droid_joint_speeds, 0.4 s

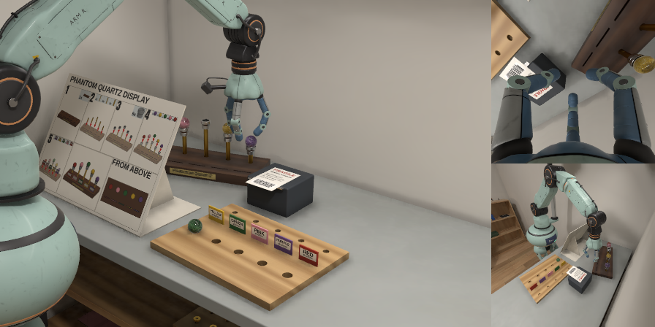R joints 6 41 79 1 52 -26, 578 -64 154, 1 0 -100, 94 33 1, 47, tips 0 -32 146, 27 15 146, -27 16 146. Torso joints 282. Base. Camera -584 -999 683, 72 58 -38, 63 -78 1

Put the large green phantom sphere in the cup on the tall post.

[0.37, -0.15, 0.49, 0.07, -0.33, -0.43, 0.67, 0.000, 0.000, 0.000, 0.000, 0.000, 0.000, 0.000, 0.000, 0.000, 0.000, 0.000, 0.000, 0.000]
